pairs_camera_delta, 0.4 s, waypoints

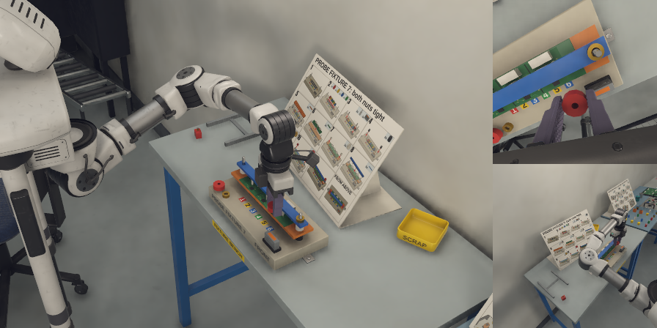R 66 99 1476, 0 80 61, 30 58 -76, 30. Base. Camera 1097, 0 -79 -61

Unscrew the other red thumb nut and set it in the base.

position x=-41 y=+20 z=+33 rotation rx=-0.1 ry=+44.5 rz=+34.1 grip=-30
